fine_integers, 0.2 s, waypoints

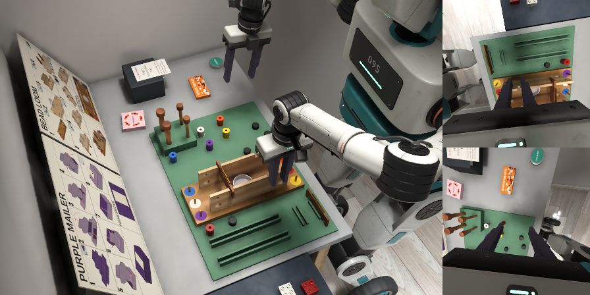R 363 -302 154, 14 2 -99, -99 -6 -15, 70. L 394 68 130, 1 0 -100, 100 7 1, 22. Base. Camera 758 681 1114, -20 -60 -78, -95 32 0
36327,-30226,15432,-22088,20676,-1421,7031,39382,6819,13026,21324,22916,61,2184,0,0,0

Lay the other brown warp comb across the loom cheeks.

36318,-30214,15427,-22093,20683,-1444,7031,34360,9706,12226,21402,22979,8,2184,2,2,3
